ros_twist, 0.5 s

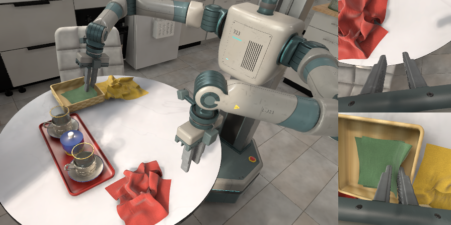R 668 -416 769, 24 -3 -97, -97 9 -24, 13. L 680 208 868, 0 0 -100, -100 0 0, 36. Camera 1058 428 1409, -58 -50 -64, -72 69 11

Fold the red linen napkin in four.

right_twist: {linear: {x: -0.010, y: -0.001, z: 0.025}, angular: {x: 0.00, y: -0.01, z: 0.00}}
right_gripper: {position: 0.013}
left_twist: {linear: {x: 0.000, y: 0.000, z: 0.000}, angular: {x: 0.00, y: 0.00, z: 0.00}}
left_gripper: {position: 0.036}
